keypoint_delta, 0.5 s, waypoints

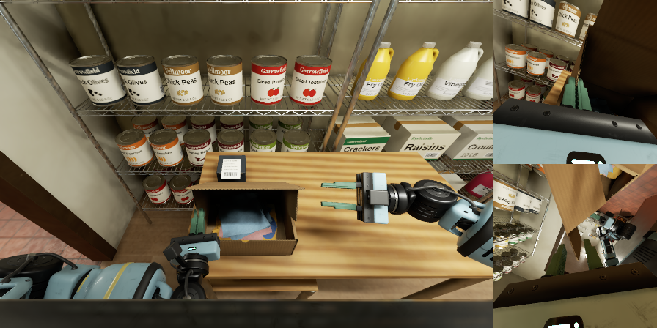R 195 375 281, -97 13 18, -6 61 -79, 34. L -131 465 283, -9 1 100, 99 -9 9, 2. Base. Head 0 44. Camera 1440, 0 69 72, 100 0 0

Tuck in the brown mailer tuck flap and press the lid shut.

R471474512491463455496471462 L500500500495502500504501501 B500500500 E500500
